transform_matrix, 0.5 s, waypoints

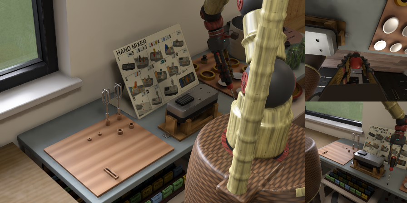R 430 -522 160, -42 -5 -91, 13 -99 0, 30. Base. Camera -334 888 1038, 53 -64 -55, -75 -66 5
matrix: 0.899 0.130 -0.418 0.430 0.120 -0.991 -0.051 -0.522 -0.421 -0.005 -0.907 0.160; gripper: 0.030
base: 0.000 0.000 0.000

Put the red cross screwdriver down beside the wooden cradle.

matrix: 0.911 0.130 -0.392 0.440 0.118 -0.992 -0.053 -0.520 -0.395 0.002 -0.919 0.149; gripper: 0.025
